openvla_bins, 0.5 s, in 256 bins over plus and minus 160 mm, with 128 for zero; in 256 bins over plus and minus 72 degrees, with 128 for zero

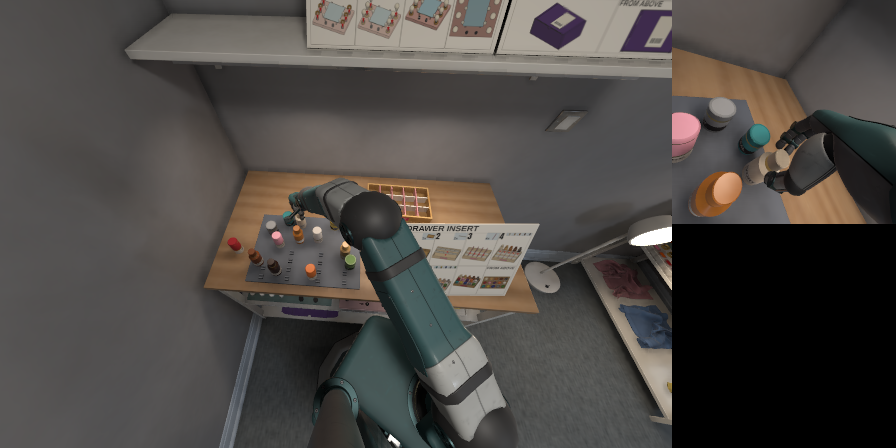R -149 -44 908, 0 53 85, -50 -73 46, 36, tips 15 21 124, 24 72 125, 6 73 125. Base. Head 35 58. Camera 850, 0 -53 -85

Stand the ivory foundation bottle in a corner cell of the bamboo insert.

128 128 128 128 128 128 56 128 133 128 128 121 128 128 121 128 128 128 128 128 128
